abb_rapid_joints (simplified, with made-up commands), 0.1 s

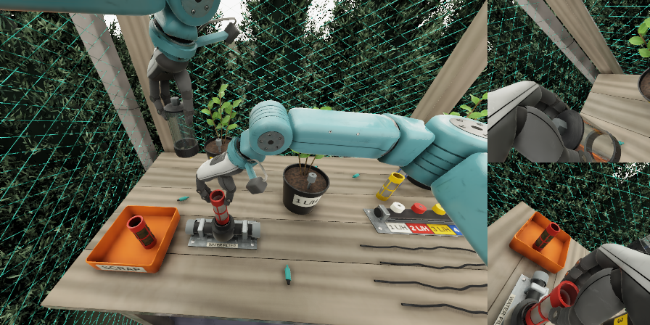R joints 108 25 -86 109 85 -59 18, 467 34 169, 1 1 -100, 36 93 1, 28, tips 16 23 125, 21 67 125, 4 66 124. L joints 147 9 -112 76 99 -102 106, 567 109 342, 0 0 -100, -62 -79 0, 47, tips 15 -15 124, 21 -78 125, 4 -76 125. Torso joints 196. Base. Camera 202 -7 482, 79 -7 -61, -9 -100 0
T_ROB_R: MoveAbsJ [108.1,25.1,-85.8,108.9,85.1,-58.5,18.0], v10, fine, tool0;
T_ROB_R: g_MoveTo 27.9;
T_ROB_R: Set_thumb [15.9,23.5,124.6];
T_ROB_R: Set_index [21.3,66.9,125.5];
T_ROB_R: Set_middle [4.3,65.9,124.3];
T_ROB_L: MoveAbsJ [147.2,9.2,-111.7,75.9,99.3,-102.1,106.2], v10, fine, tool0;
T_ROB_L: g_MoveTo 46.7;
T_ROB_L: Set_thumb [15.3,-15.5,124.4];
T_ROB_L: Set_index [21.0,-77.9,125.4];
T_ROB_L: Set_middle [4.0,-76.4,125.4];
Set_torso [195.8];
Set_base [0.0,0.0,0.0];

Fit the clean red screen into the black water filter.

T_ROB_R: MoveAbsJ [107.2,25.2,-86.6,108.7,84.2,-58.2,17.8], v80, fine, tool0;
T_ROB_R: g_MoveTo 13.0;
T_ROB_R: Set_thumb [17.0,43.8,119.5];
T_ROB_R: Set_index [20.3,53.9,121.5];
T_ROB_R: Set_middle [4.3,60.9,123.3];
T_ROB_L: MoveAbsJ [147.1,9.1,-111.8,75.5,99.3,-102.1,105.9], v20, fine, tool0;
T_ROB_L: g_MoveTo 32.1;
T_ROB_L: Set_thumb [17.5,-40.5,119.4];
T_ROB_L: Set_index [20.3,-61.7,122.4];
T_ROB_L: Set_middle [4.3,-69.2,123.9];
Set_base [0.2,0.0,0.0];
